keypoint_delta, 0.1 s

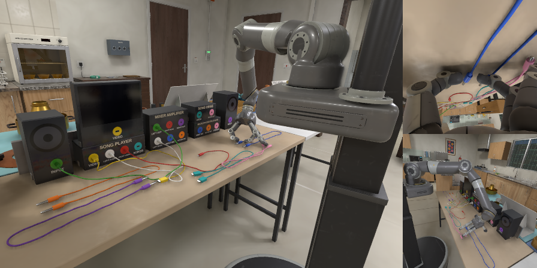R 233 429 1147, -19 87 -46, 85 -9 -51, 28, tips 0 -26 157, 30 125 157, 0 25 160, -30 123 159. Base. Camera 437, 1 32 95, 100 -4 0

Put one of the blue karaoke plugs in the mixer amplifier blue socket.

R500506500502499497493501503t500504501i500501499m500496500r500503497 B500500500
